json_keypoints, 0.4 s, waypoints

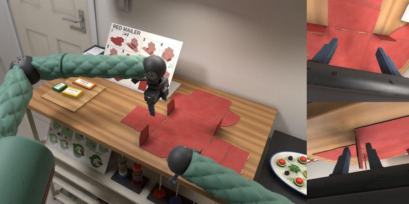R 650 -153 41, 68 0 -73, 1 100 0, 34. L 773 80 126, 24 -1 -97, 97 -1 24, 84. Base. Camera -3 -335 817, 69 39 -61, 52 -85 4
{"right": {"points": [568.2, -152.9, 128.8, 650.0, -180.4, 41.1, 650.5, -126.4, 41.2]}, "left": {"points": [744.7, 80.4, 242.8, 823.8, 79.3, 138.7, 722.9, 80.2, 113.9]}, "base": [0.0, 0.0, 0.000]}

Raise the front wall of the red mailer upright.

{"right": {"points": [576.3, -149.1, 120.5, 658.3, -159.8, 33.0, 658.5, -139.8, 33.0]}, "left": {"points": [744.6, 80.7, 244.0, 823.7, 79.5, 139.9, 722.9, 80.4, 115.0]}}
